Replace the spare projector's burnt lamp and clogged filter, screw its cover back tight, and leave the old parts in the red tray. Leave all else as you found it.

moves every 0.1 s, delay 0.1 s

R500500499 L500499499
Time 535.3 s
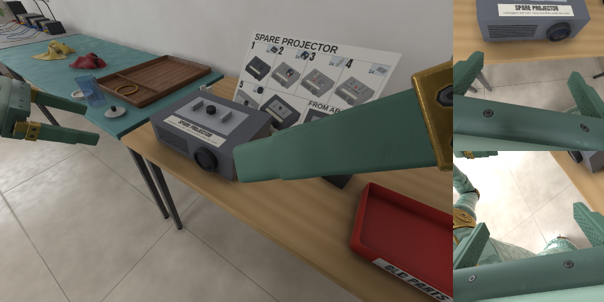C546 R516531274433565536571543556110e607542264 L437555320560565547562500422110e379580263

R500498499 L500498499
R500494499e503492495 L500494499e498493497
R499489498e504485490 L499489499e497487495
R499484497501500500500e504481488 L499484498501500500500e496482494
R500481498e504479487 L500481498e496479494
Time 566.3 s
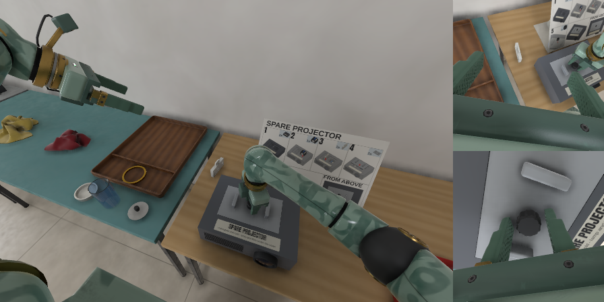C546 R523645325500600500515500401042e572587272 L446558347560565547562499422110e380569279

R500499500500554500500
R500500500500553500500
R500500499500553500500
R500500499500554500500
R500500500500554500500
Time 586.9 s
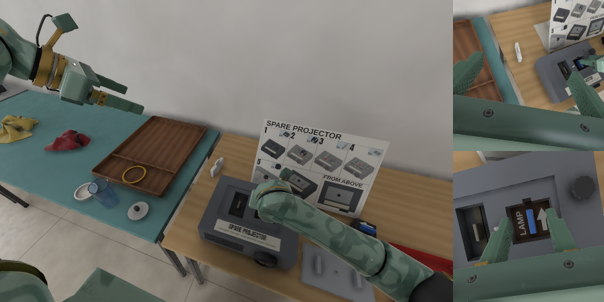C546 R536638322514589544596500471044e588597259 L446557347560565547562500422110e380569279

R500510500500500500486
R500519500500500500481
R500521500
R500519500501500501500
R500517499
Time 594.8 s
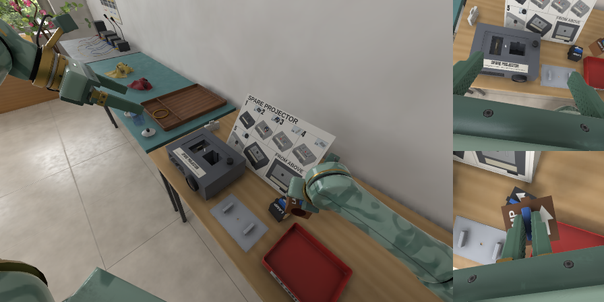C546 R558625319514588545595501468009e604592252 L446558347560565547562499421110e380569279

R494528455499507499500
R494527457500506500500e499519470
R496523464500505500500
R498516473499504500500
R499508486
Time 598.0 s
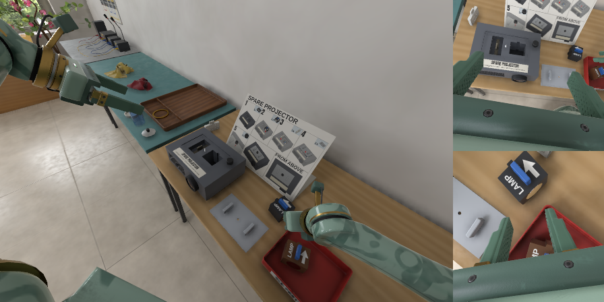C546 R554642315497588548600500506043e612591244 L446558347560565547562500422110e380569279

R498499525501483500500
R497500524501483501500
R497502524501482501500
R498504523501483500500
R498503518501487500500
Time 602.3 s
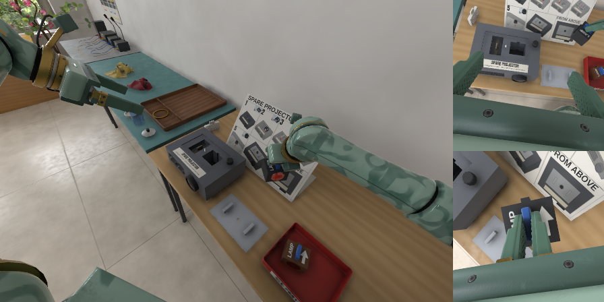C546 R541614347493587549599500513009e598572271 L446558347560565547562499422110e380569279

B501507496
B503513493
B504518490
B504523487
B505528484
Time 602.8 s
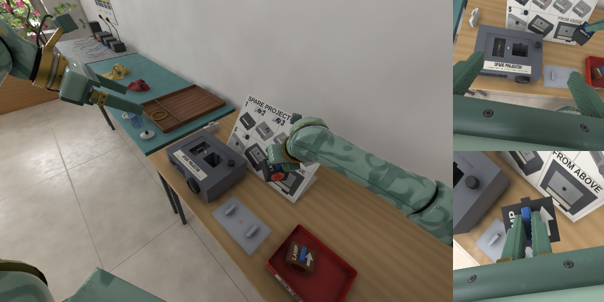C546 R541614346493587549599500513009e599572271 L446558347560565547562500422110e380569277

B506533482
B507538479
B508540477
B509545475
B509548474
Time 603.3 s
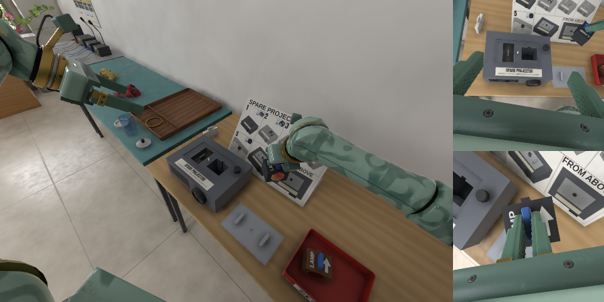C546 R542614347493587549599500513009e600572271 L446558347560565547562499422110e381569276

B510551472
B511553470
B512556469
B512557468
B511557468
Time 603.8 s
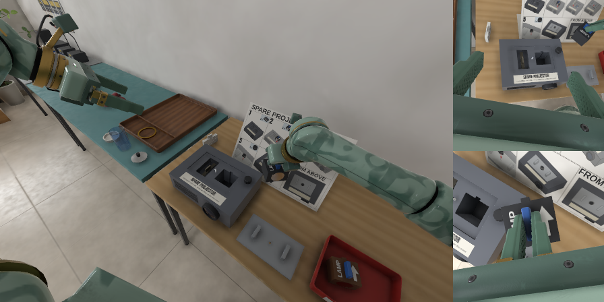C546 R541614347493587549599500513009e600572271 L446558347560565547562500422110e382569276

B511557469
B512558468
B511556469
B511556469
B511553470
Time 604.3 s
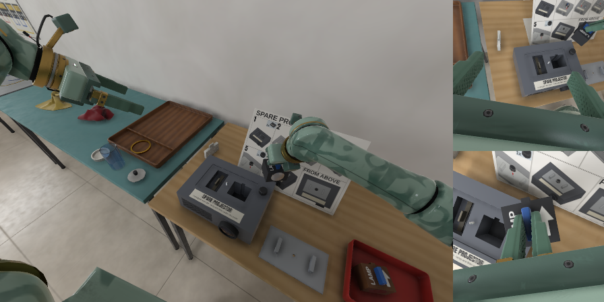C546 R542614346493587549599500513009e600572270 L446558347560565547562499422110e382569275

B511552471
B510550472
B509547474
B508542477
B507538479
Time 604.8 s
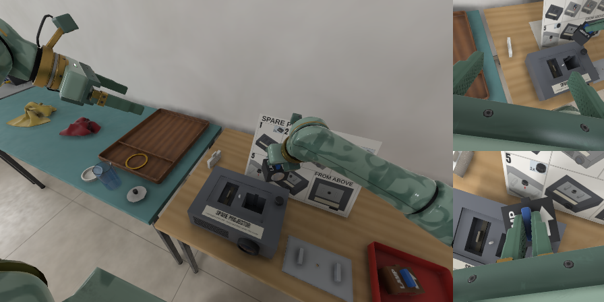C546 R542614346493587549599500513009e600572270 L446558347560565547562499422110e382569276

B507534481
B506531483
B505526486
B504520489
B503515492
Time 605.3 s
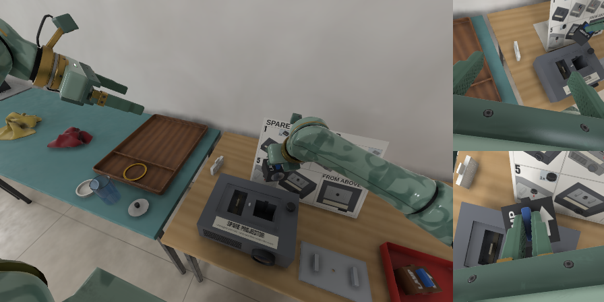C546 R542614346494587549599500513009e600572270 L446558347560565547562499422110e381569277

B502510494
hold
hold
hold
R498504490500505500500
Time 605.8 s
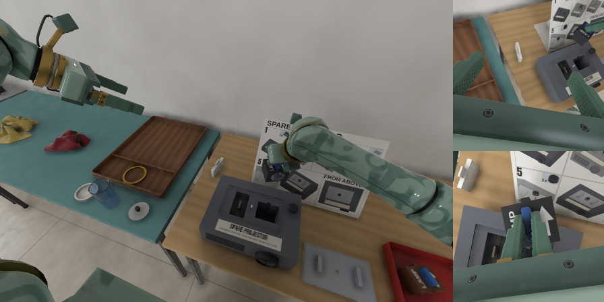C546 R541614347493587549599500513009e598572271 L446558347560565547562499422110e380569279

R495510480500510500500
R493514472500514500500
R493516467500516500500
R492517465500517500500
R492518466500517500500
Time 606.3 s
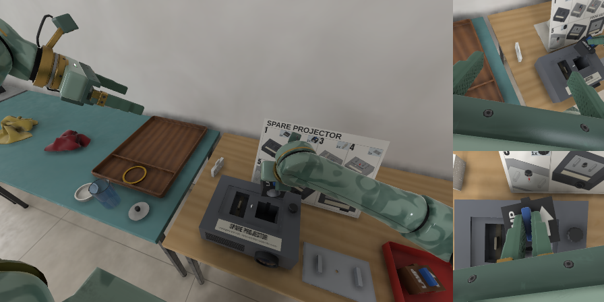C546 R539620333505586550600500490009e598576269 L446558347560565547562499422110e380569279

R493515472499514500500
R494511479499511500500
R497505488
hold
hold
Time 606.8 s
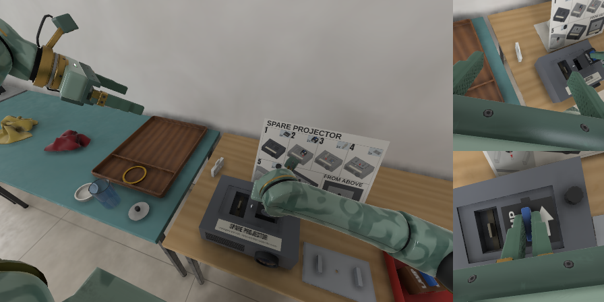C546 R536626322514587548596500471009e595582267 L446558347560565547562499422110e380569279

hold
R500506500500500499500
R500513501
R500514500
R501510499
R501509499
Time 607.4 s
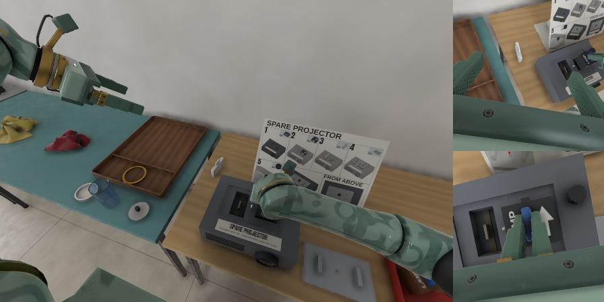C546 R536631322515587547596499471009e594584267 L446558347560565547562499422110e380569279

R500507500
R500504500
hold
hold
hold
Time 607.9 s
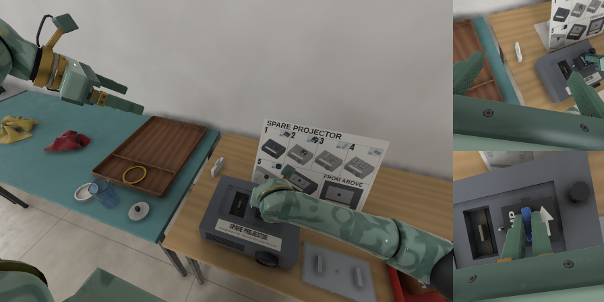C546 R536634322515587547596499471009e594585266 L446558347560565547562499422110e380569279

hold
R500509499
R500520499
R500524499
R500523499
R500523499
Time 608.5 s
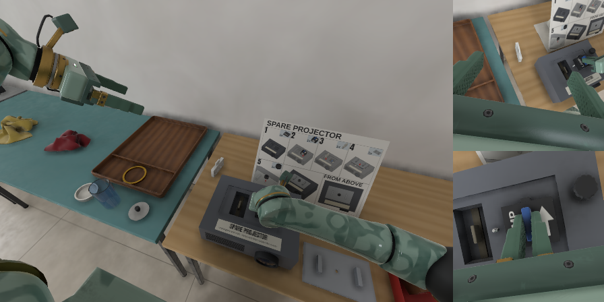C546 R536642322515587547596499471009e593588264 L446558347560565547562499422110e380569279

R500521500
R501516499
R501510499
R500505499
hold
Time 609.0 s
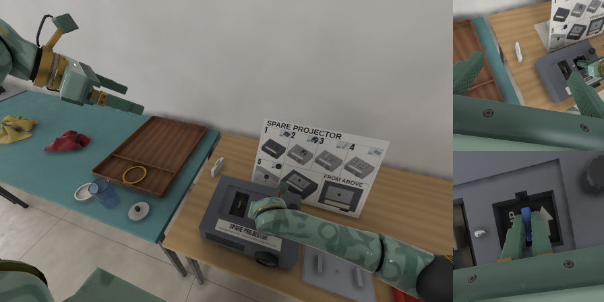C546 R536652322515587548596500471009e591591263 L446558347560565547562500422110e380569279

hold
R500503499500501500517
hold
hold
hold
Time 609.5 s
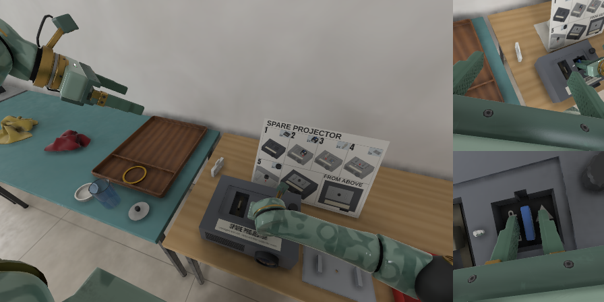C546 R536652322515587548595500470026e591591263 L446558347560565547562499422110e380569279

R501498500
R500487500
R498474501500500500514
R489469503
R477471506500500500505
R464480512
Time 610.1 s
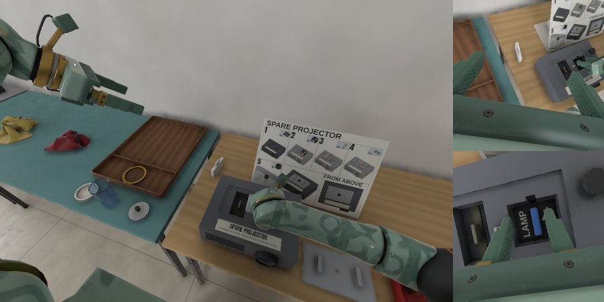C546 R533642323515587548596500470045e590589265 L446558347560565547562500422110e380569279

R456492514
R460497512
R470498509501500500500
R485499504
hold
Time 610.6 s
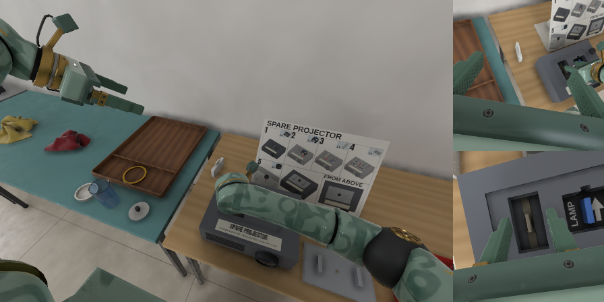C546 R514638329515586548595500470045e572587272 L446558347560565547562500422110e380569279

R500500500
hold
R500501500500500500481
R500509500
R500518501500499500476
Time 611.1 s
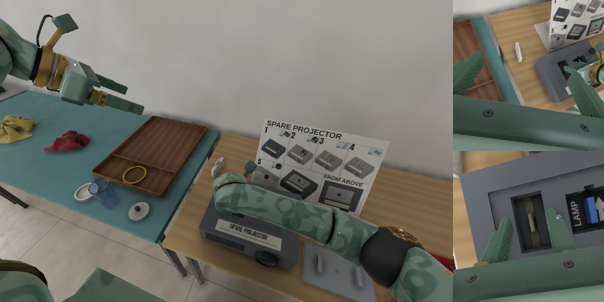C546 R514639329515586548595500470029e571587272 L446558347560565547562499422110e380569279

R500521501
R500520500
R500517500
R501513500
R501508499
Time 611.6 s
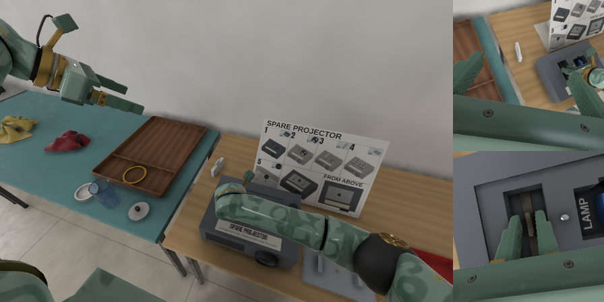C546 R514649330515586548596500471019e569590271 L446558347560565547562499422110e380569279

hold
R500500500
R500499500501500500481
hold
R500500499500500500500
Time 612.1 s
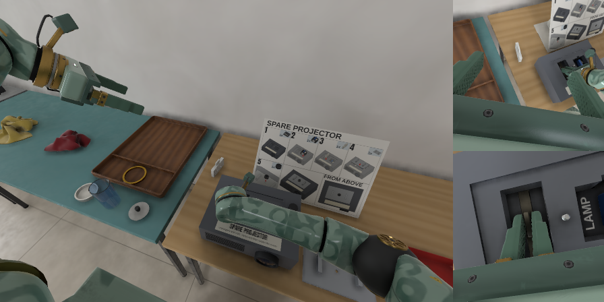C546 R514651330515586549596500471005e569591270 L446558347560565547562499422110e380569279

R500500500
hold
hold
R500488500
R500475499
R500470499
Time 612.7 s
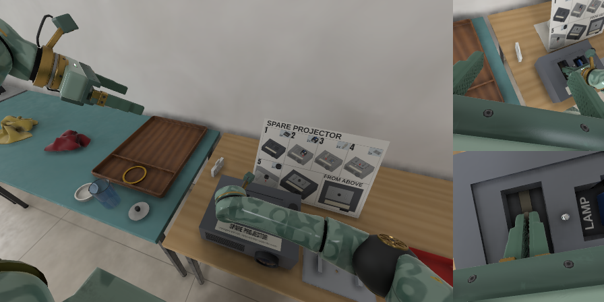C546 R514649330515586549596500471005e569590270 L446558347560565547562499422110e380569279

R499469499
R499469499
R501468499
R506467497500501500500
R514468494500502500500
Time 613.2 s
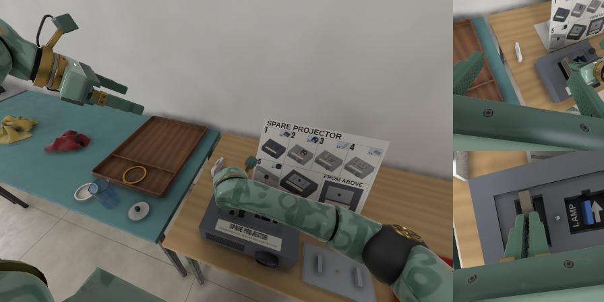C546 R514632330515586549596500471005e572585273 L446558347560565547562499422110e380569279

R530478489499503500500
R545491484499504499500
R551498481500504499500
R552500480500504500500
R551501480499504500500
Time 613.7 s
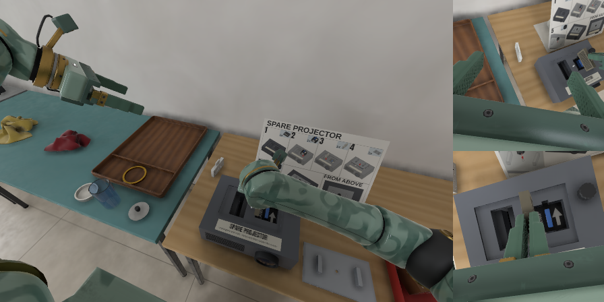C546 R532622323517586548594500467005e589584269 L446558347560565547562499421110e380569279

R551501480499504499500
R552501481500504499500
R553501481500504500500
R553501481500504500500
R553500483500503500500
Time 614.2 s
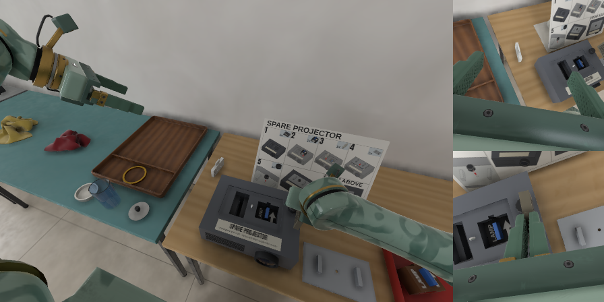C546 R560622313520586547592500460005e612582253 L446558347560565547562499421110e380569279

R552499484500503500500
R551499484500504499500
R551500483499504499500
R552500482500503500500
R551499480500503500500
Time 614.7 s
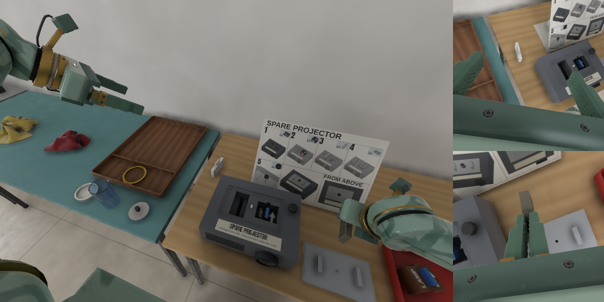C546 R589622304524586545589500454005e630573231 L446558347560565547562499421110e380569279

R549499478500504500500
R550499478500504500500
R550500478500503500500
R550499478500503500500
R550499477500503499500
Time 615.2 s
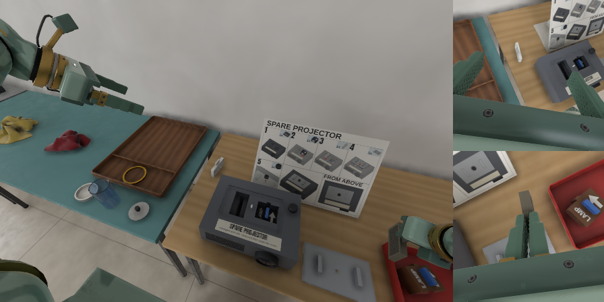C546 R616622293526586543586500449005e637561207 L446558347560565547562499421110e380569279

R549499478500503499500
R550499478500504500500
R550499478501504500500
R550500479501503500500
R549504480500504500500
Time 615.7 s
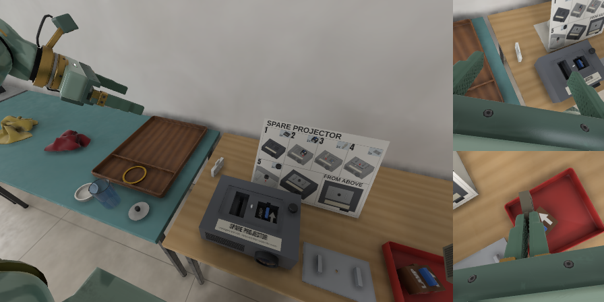C546 R644622281529586542582500443005e637549191 L446558347560565547562499422110e380569279

R546511481500504499500
R533527487500504499500
R519540492500504500500
R507539497500503500500
R501530499500502499500
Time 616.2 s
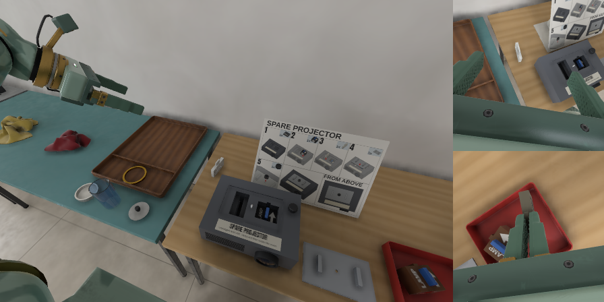C546 R665633274531586540578500438005e637549190 L446558347560565547562500422110e380569279

R499517499
hold
hold
hold
R499500501
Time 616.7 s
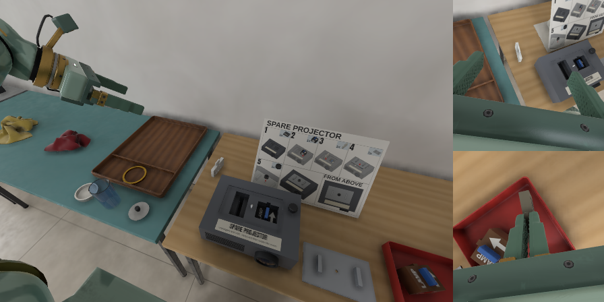C546 R665642273533586539577500436005e637553193 L446558347560565547562500422110e380569279

hold
R497505500500500501500
R493516500
R493525500
R496528500
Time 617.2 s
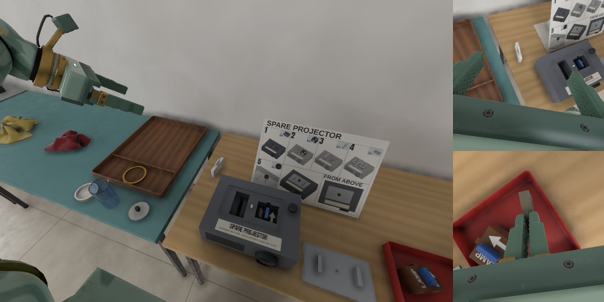C546 R663647274532586539577500436005e637555194 L446558347560565547562500422110e380569279

R498526499
R499521499
R500514499499500500529
R500505500
R500501501500500500500
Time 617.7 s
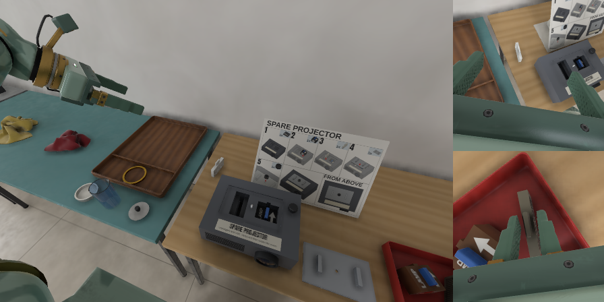C546 R663658273532587539577500436033e636562198 L446558347560565547562500422110e380569279

R500499500
hold
hold
hold
R500486500 L506511505499499501482
R500471500 L513524510498497502460
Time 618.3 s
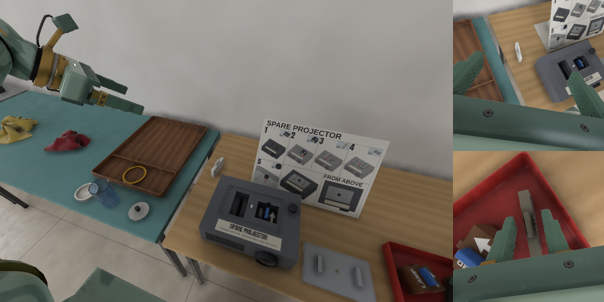C546 R662657273532587539577500436034e636563198 L446558348560565547562499422110e380569279

R500461500 L517533514498495503464
R500457499 L520539517498495503478
R500460500 L522542519498495503500e513512514
R500470500 L522542519498494503496e518519516
R500484500 L523542519497494503500e523523517
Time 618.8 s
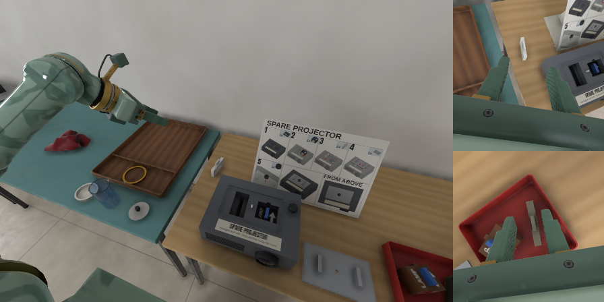C546 R662636273532586539577500436034e637551192 L457579357551571548569499428045e383572284

L524542518497494503500e527526516
L524543518498494503500e531528515
R500500500 L523542519498494503500e532527512
R500499500 L523543519497494504500e535526512
L523542518497494504500
